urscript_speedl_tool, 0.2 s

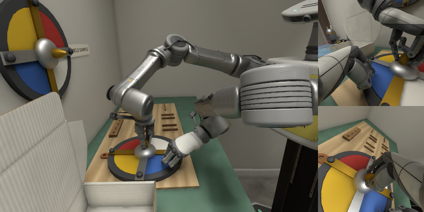R -74 378 618, 0 100 0, 9 0 100, 21, tips 15 31 134, 25 68 135, 6 68 135, -11 47 60. L 3 403 536, -57 81 15, 60 29 74, 0, tips 22 -47 87, 19 -50 134, 6 -47 80, -11 -43 72. Base. Camera 452, -1 34 94, 100 4 0

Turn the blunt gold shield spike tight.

speedl(in_tool([-0.003, 0.000, 0.000, 0.00, 0.00, 0.39]), a=5) # right
rq_move(240) # right
set_thumb([0.000, 0.000, 0.000]) # right
set_index([0.000, 0.000, 0.000]) # right
set_middle([0.000, 0.000, 0.000]) # right
set_ring([0.000, 0.000, 0.000]) # right
speedl(in_tool([0.000, 0.000, 0.000, 0.00, 0.00, 0.00]), a=5) # left
rq_move(255) # left
set_thumb([0.000, 0.000, 0.000]) # left
set_index([0.000, 0.000, 0.000]) # left
set_middle([0.000, 0.000, 0.000]) # left
set_ring([0.000, 0.000, 0.000]) # left
set_base([0.000, 0.000, 0.00])
